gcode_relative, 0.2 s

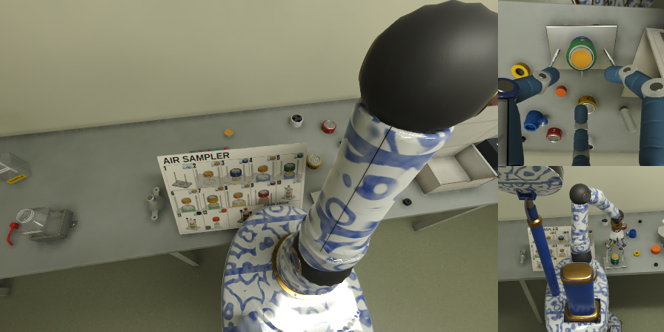R 269 -195 166, 1 0 -100, 43 90 1, 58, tips 0 -37 147, 34 20 147, -31 18 147. Base. Head -6 60. Camera 6 145 781, 50 -5 -87, -10 -99 0

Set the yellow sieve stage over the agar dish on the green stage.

G91 G1 X14.2 Y2.3 Z22.5 A0.0 B0.1 C1.0 S84.6
M100 (thumb) 0.0 -6.1 0.1
M100 (index) 3.5 2.4 0.1
M100 (middle) -6.2 2.6 0.1
